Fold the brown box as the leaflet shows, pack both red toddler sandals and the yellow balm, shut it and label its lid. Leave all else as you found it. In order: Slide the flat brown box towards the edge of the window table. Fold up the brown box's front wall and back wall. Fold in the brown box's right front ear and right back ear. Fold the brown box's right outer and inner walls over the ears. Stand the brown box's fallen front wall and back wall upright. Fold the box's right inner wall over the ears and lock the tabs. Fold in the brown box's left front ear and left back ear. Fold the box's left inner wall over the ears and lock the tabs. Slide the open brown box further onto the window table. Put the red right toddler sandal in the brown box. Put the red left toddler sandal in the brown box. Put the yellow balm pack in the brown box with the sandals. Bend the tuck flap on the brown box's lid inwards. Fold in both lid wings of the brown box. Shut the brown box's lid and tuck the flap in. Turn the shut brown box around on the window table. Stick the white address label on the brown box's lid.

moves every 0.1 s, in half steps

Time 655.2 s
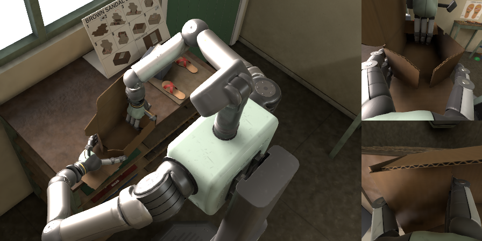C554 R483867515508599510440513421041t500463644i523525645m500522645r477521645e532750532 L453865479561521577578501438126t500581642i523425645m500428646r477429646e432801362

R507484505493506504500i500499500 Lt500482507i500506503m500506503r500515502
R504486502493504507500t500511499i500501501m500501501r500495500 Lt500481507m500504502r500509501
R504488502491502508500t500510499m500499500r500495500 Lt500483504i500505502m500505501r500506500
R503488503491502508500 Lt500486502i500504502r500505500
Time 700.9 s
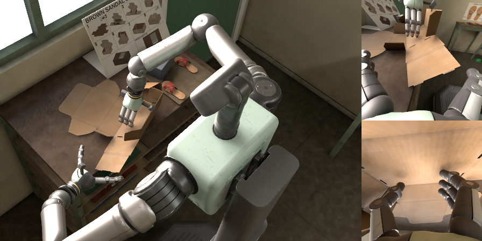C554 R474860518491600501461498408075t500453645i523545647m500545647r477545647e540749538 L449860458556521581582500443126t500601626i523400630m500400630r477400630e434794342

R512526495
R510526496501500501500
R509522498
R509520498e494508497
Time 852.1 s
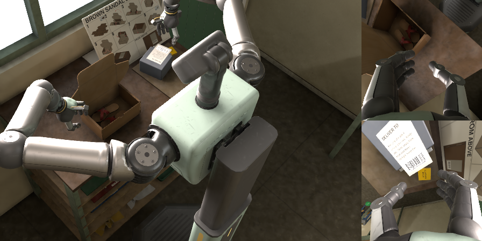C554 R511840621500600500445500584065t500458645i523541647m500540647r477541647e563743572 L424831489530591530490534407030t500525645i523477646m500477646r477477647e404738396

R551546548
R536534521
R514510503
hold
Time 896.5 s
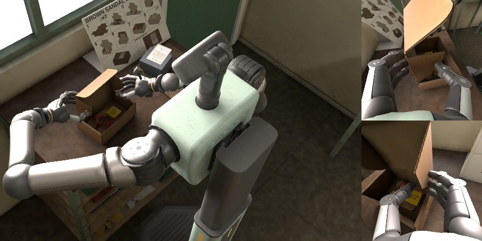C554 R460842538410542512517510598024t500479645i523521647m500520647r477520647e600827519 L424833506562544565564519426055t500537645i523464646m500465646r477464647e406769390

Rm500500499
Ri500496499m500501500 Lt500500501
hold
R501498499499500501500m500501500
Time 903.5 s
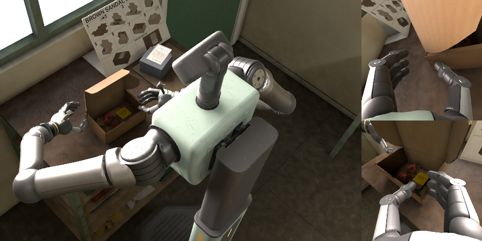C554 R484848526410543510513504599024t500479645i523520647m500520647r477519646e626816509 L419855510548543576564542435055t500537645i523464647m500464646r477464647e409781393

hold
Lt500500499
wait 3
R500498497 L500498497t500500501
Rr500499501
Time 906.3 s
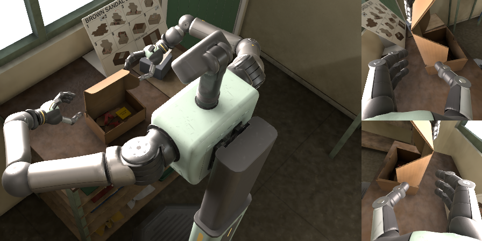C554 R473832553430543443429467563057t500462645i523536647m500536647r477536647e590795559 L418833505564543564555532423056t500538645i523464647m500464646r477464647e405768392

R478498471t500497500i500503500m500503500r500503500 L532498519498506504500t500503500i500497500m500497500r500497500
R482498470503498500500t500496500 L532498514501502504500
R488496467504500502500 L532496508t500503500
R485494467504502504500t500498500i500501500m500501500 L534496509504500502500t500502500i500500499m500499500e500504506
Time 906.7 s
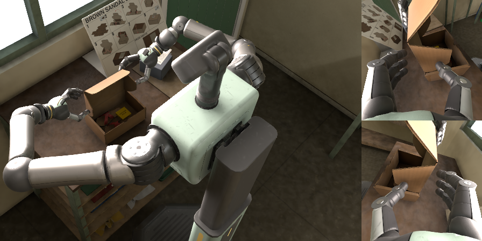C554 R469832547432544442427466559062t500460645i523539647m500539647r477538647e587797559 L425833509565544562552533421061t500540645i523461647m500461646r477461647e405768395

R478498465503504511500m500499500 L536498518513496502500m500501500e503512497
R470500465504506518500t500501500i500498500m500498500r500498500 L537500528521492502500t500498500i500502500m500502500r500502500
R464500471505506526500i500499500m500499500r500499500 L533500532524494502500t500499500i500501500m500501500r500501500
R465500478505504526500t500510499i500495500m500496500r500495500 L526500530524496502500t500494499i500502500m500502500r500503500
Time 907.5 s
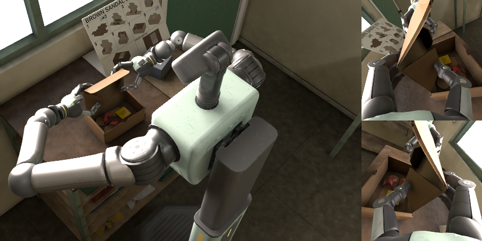C554 R459832540422533447438450561050t500467644i523535646m500534646r477533646e587805553 L434833517562532572554549432055t500536644i523464646m500464647r477464647e407776394

Rt500504500i500495500r500496500 Lt500496500r500504500
Rt500505500i500495500m500496500r500496500 Lt500496500i500504500m500504500
Rt500503500 Lt500495500r500503500
Lt500496500i500503500r500503500
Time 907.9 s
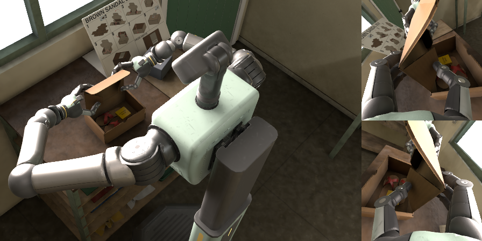C554 R459832540422533447438450561044t500469644i523532647m500530646r477530646e587805553 L434833517561532573554550432048t500534645i523467647m500467647r477467647e407776394

Lt500498500m500502500
Li500503500
Rt500500501
R503500494503498503500i500498500 L504498496503500503500i500501500
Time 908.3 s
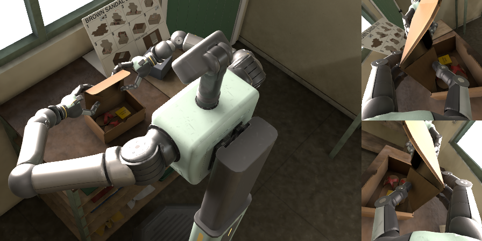C554 R459832540422533447438450561042t500469644i523531647m500529646r477529646e587805553 L434833517561532572554550432045t500532645i523469647m500469647r477470647e407776394

R507502490510498510500t500501500i500499500 L509500492510500507500i500499500m500499500
R513502485515500516500t500500499i500501500m500501500r500501500 L513504485515500513500t500501500r500499500
R516502482518500516500t500500499i500501500 L513504482518500516500i500499500m500498500
R516504482518500516500i500499500 L515504481518500516500m500499500
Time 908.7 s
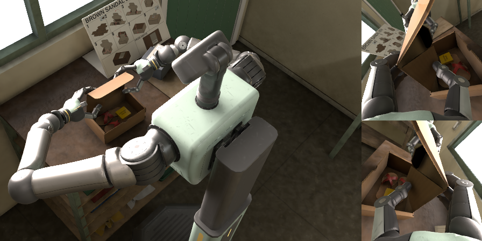C554 R462832537419530449443439555043t500468644i523533647m500529646r477529646e592805551 L436833515558530575549561438046t500533645i523467647m500469647r477469647e407776390

R516506482517500515500i500499500 L516506482517500515500r500499500
R517508484515500513500t500499500i500500499m500502500r500502500 L515508481517500515500m500499500r500499500
R519510482514500515500 L516510479517500515500
R517508484512500513500 L516508482514500512500
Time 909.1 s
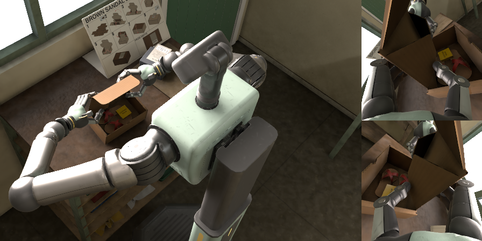C554 R465834534416527453450427547046t500467644i523534647m500531646r477531646e599806548 L439835511555527579542573446048t500534645i523466647m500468647r477469647e409778384

R510502490508500509500i500499500 L510502490
R503500497
Ri500498500 L500500500i500501499
hold
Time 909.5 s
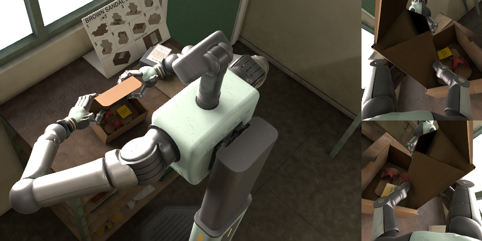C554 R466835533415526454453424544047t500466644i523535647m500531646r477531646e601806547 L440836510555526580540576448048t500534645i523466647m500468647r477468647e409778383

Ri500497500 Li500502499
hold
hold
R494494505495500494500m500501500r500501500 L496494507495500494500t500501500m500499500r500499500
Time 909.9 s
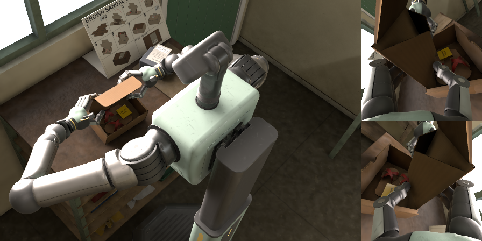C554 R466835533415526454452425545047t500466644i523534647m500531646r477531646e601806547 L440836510555526579540575447048t500534645i523466646m500468647r477468647e409778383

R487490512486500488500t500499500i500499500m500502500r500502500 L490490515488500490500t500502500i500501500m500498500r500498500
R483488516485500487500 L485488519485500487500t500502500i500500501
R483490514486500485500t500499500 L487490518485500487500t500502500
R483490514485500484500t500499500 L488490517485500487500e492490529
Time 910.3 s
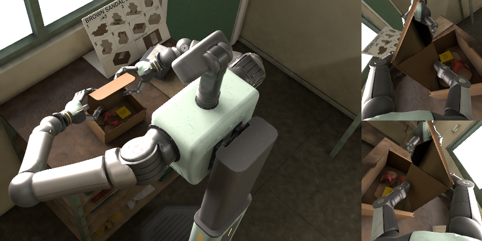C554 R462833536418530450445436553050t500465644i523535647m500533646r477533646e595806550 L437834514557529576547564440052t500536645i523465647m500466647r477467647e408777388

R484490512483500485500i500499500 L488490517483500485500i500501500
R485492514483500485500 L487492518483500485500
R488494514485500484500t500499500i500501500m500502500r500502500 L487494515483500485500t500501500i500499499m500498500r500497500
R508494517486500477500t500494500i500505499m500506500r500506500 L483494494478500488500t500506500i500495499m500494500r500493500
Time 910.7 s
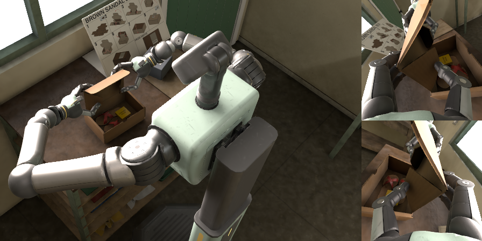C554 R459832540422533446437451560052t500464644i523536647m500534646r477534646e587805553 L433833517561533572554549432054t500537645i523464647m500465647r477466647e407776394

R528494521488498473500t500497500i500502499m500503500r500503500 L478494474471502492500t500503500i500498499m500498500r500497500
R536496526491494473500t500494500i500505499m500505500r500505500 L473496468470506495500t500506500i500496500m500496500r500495500
R535498531494492476500i500502500m500502500r500502500 L468498469475508496500i500498500r500498500
R530500538496496484500t500496501m500503501r500503501 L461498473483506497500t500503500
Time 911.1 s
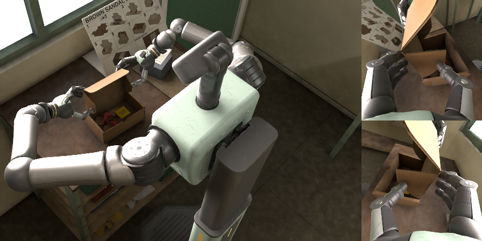C554 R466832545431543442428466560061t500459644i523539646m500538646r477538646e585799558 L428833511565543563553534422063t500542645i523461646m500462647r477461647e405770396

R527500538496498493500t500499501 L460500478t500499500
R518500522t500501500r500501500 L475500485499500499500
R508498506t500502500
hold
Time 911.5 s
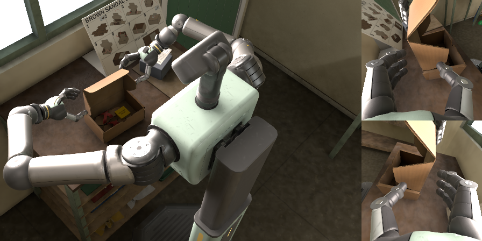C554 R470832551433544440426470560064t500458645i523540646m500540647r477539647e585796559 L422833508566544561553530421063t500542645i523460646m500461647r477461647e405768396

hold
R499502493489504497500t500502500i500498500m500498500r500498500 L507502502495498489500t500498500i500502500m500502500r500502500
R497504489476506495500t500505500i500495500m500495500r500495500 L510504505492498477500t500495500i500505500m500505500r500505500
R498504486470506495500e490512493 L513504505492498471500
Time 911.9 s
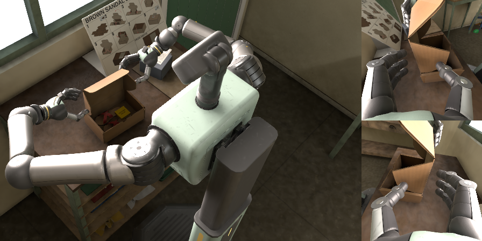C554 R469832550432540438427477565061t500460645i523538646m500538647r477538647e584798559 L423833509569540560556523420060t500540645i523461646m500462647r477462647e405770398

R498502486470506495500t500505500i500495500m500495500r500495500 L513504505491498473500t500495500i500505500m500505500r500505500
R498504486472508494500t500505500i500495500m500495500r500495500 L513504505491496473500t500495500i500505500m500505500r500505500
R498504483473508495500t500505500i500495500m500495500r500495500 L514504503491496473500t500495500i500505500m500505500r500505500
R493500481484504498500t500505500i500495500m500495500r500495500 L517500506495498483500t500495500i500505500m500505500r500505500
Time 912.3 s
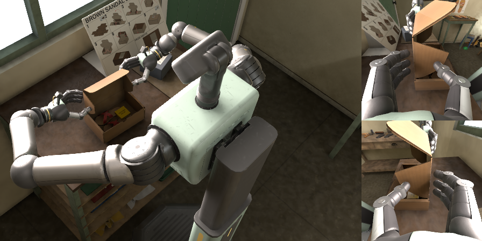C554 R468833547430529434430495572050t500465645i523533646m500533647r477532647e583801556 L426834510575529559561505421049t500535645i523467646m500468647r477468647e407776401

R485498481t500501500i500499500m500499500r500499500 L519498512t500499500i500501500m500501500r500501500
R482498481500500500500t500505499i500498500m500497499r500498500 L522498515t500496500i500502500m500502500r500502500
R482500481t500507499i500497500m500496499r500497500 L522498515t500494499i500503499m500503499r500503499
R482500484t500509498i500496499m500495499r500495499 L519498515t500491498i500504499m500504499r500505499
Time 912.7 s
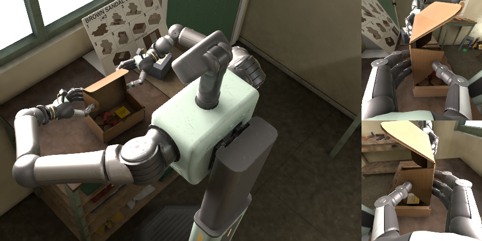C554 R464833543430528434430497572041t500470644i523530646m500529646r477529647e581803555 L430834514576528559561503421041t500531644i523471646m500471646r477471646e407778403

R482498487t500508498i500496499m500495499 L515500516t500491498i500505499m500505499r500505499
R482498487t500504499m500497499 L514498517t500495499e501498518
R483498488t500502500i500497500m500497500r500498500 L514498517t500498500r500502500
R487498493m500497500r500498500 L511498512t500499500i500502500m500502500r500502500
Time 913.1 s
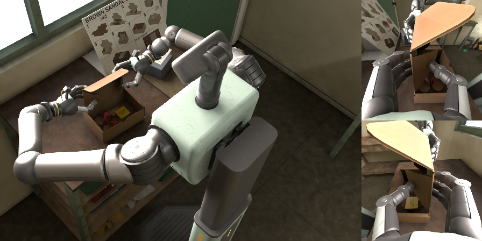C554 R460833540430528434430497572034t500475643i523527646m500526646r477525646e578804554 L433834517576527559561503421033t500526643i523474646m500475646r477475646e407778406

R490498495 L507498507
R490496495t500502500i500498500r500498500 L505498509t500499501i500501501
R490498495t500503500i500498500 L505498509
R492498497 L504498507
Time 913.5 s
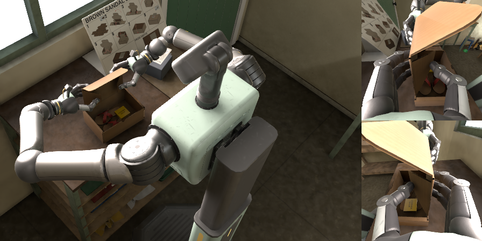C554 R458833540430528434430497572032t500475644i523525646m500524646r477524646e575805554 L434834519576527560561503421033t500526644i523474646m500476646r477476646e408778407

R493498496t500503500i500498500m500498500r500498500 L504498507t500498500i500502500m500502501
R494498497t500504500i500497500m500497500r500498500 L504498507t500497499m500502500r500501500
R496498498t500505500i500496500m500496500r500497500 L503498506i500503499r500502500
R496498498t500506499i500495500m500496500r500497500 L501498504501500501500t500497499m500502499
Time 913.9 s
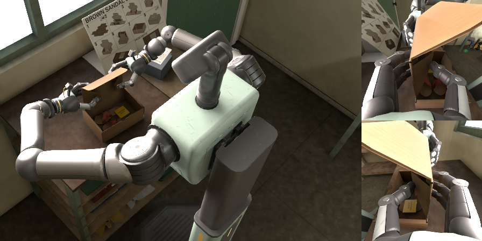C554 R456833540430528434431497572026t500478644i523523646m500522646r477521646e574805554 L434834521575528560561503421030t500525644i523476646m500477646r477478646e408779409

R496498498i500495499m500496499r500497500 L503498503t500497500m500502500
R496498498t500505499i500495499m500495499r500496500 L501498504
R496498498t500505499i500495499m500495499 L501498504t500497500i500502500r500501500
Lt500497499m500502500r500502500
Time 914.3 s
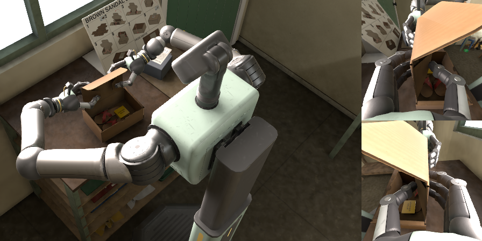C554 R455833540430528434430497572019t500482643i523520646m500518646r477518646e573805555 L434834522575528560561503421027t500523644i523478646m500479646r477479646e408779410

Rt500504499i500495499r500497499 Lt500497499i500502500
Rm500497499 Lt500496499i500502500m500502500r500502500
Rt500503499i500496499m500496499
Rm500496500r500498500 Li500502500
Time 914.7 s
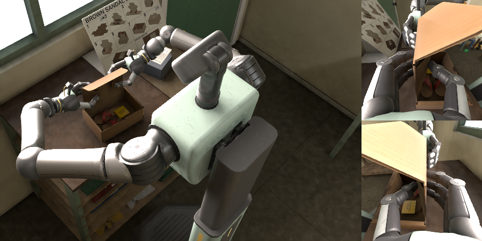C554 R455833540430528434431497572015t500484643i523518646m500517645r477516645e573805555 L434834522575528560561503421023t500521644i523479646m500480646r477481646e408779410

Rm500497500 Lt500497500m500502500r500502500
Rt500503500r500498500 Lt500496500i500502500
Ri500497500 Lm500502500r500502500
Rm500497500r500498500 Lt500496499i500502500m500502500r500502500
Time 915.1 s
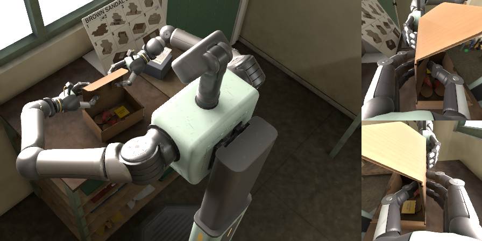C554 R455833540430528434431497572013t500485643i523516646m500516646r477515646e573805555 L434834522575528560561503421019t500519644i523481646m500482646r477482646e408779410

Rm500496499r500497499 Lt500496499i500503500m500503500r500503500
Rt500503499i500496499 Lt500496499
Rt500501501i500498500r500498500 Lt500496499i500503500m500503499
Rt500501500m500498500 Lt500496499m500503499r500503499
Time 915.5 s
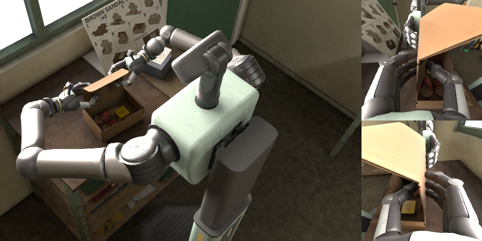C554 R455833540430528434431497572011t500485644i523515646m500514645r477514645e573805555 L434834522575528560561503421015t500517643i523483646m500484646r477484646e408779410

Lt500496499i500503499m500503499
Rt500502500i500498500r500498500 Lr500503499
Lm500503500
Rm500498500 Li500502500r500503500
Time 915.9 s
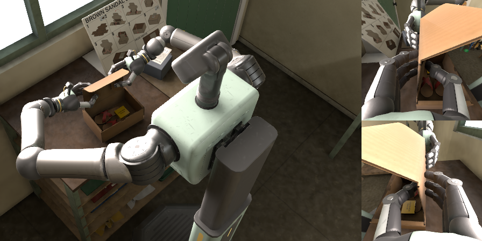C554 R455833540430528434431497572011t500485644i523514646m500513646r477513646e573805555 L434834522575528560561503421012t500515643i523485645m500485646r477485645e408779410

Rt500503499
Ri500498500m500497500r500498500 Lt500497500
Rt500503499 Li500502500m500503499r500503500
Rr500498499 Lr500503499
